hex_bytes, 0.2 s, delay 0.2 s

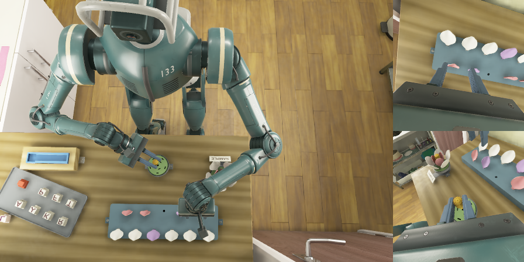R -145 990 146, 73 59 -35, -44 0 -90, 19. L 2 980 -36, 0 96 -28, -100 0 1, 50. Base. Camera 1087, 0 97 26, 100 0 0

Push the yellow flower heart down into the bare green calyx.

7D280C82980D80880EE378008008008008008008B4800800800
